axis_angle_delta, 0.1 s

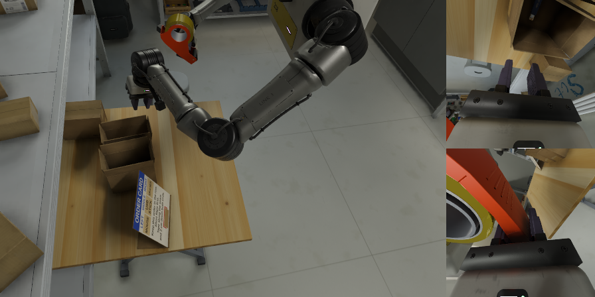R 361 -234 280, 19 98 -5, 45 -13 -88, 30. L 538 41 297, 23 -5 -97, 95 24 22, 30. Base. Camera 485 826 1079, -18 -57 -80, -98 21 7

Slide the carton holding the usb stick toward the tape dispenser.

right position: 0.0 0.0 0.0; rotation: 0.31 -0.95 -0.09 0.2; gripper: 0.0
left position: -0.7 1.8 -0.4; rotation: 0.48 0.24 -0.84 4.7
base: 0.0 0.0 0.0
